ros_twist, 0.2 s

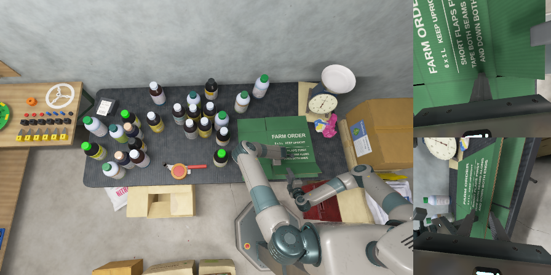R 423 -20 830, 78 0 -62, -62 0 -78, 41. L 537 57 768, 12 -8 -99, -99 0 -12, 0. Base. Camera 184 495 2279, 33 1 -95, -3 -100 -2

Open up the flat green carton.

right_twist: {linear: {x: 0.004, y: -0.089, z: -0.054}, angular: {x: 0.10, y: -0.48, z: 0.16}}
right_gripper: {position: 0.040}
left_twist: {linear: {x: 0.000, y: 0.000, z: 0.000}, angular: {x: 0.00, y: 0.00, z: 0.00}}
left_gripper: {position: 0.000}
cmd_vel: {linear: {x: 0.000, y: 0.000}, angular: {z: 0.00}}
